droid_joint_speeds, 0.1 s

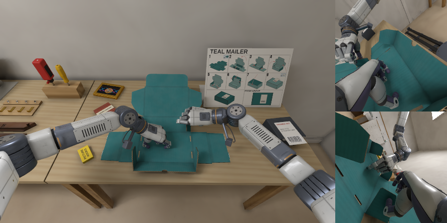R joints 34 32 -43 77 114 -53 -112, 579 -70 73, 43 53 -73, -26 85 46, 24, tips 16 20 106, 16 74 107, 6 44 74, -10 40 66, -22 39 60. L joints 55 33 -80 87 88 -51 -49, 491 48 9, 1 0 -100, 2 100 0, 40, tips 15 -9 115, 15 -84 116, 6 -43 74, -10 -40 66, -21 -39 59. Torso joints 691. Base. Head 0 48. Camera 124 1 651, 67 0 -74, 0 -100 0

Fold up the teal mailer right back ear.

[0.09, -0.35, 0.02, -0.51, 0.06, -0.17, -0.36, 0.75, 0.000, 0.000, 0.000, 0.000, 0.000, 0.000, 0.000, 0.000, 0.000, 0.000, 0.000, 0.000, 0.000, 0.000, 0.000, 0.00, 0.00, 0.00, 0.00, 0.00, 0.00, -0.01, 0.74, 0.000, 0.000, 0.000, 0.000, 0.000, 0.000, 0.000, 0.000, 0.000, 0.000, 0.000, 0.000, 0.000, 0.000, 0.000, 0.000, 0.000, 0.000, 0.00, 0.00, 0.00]
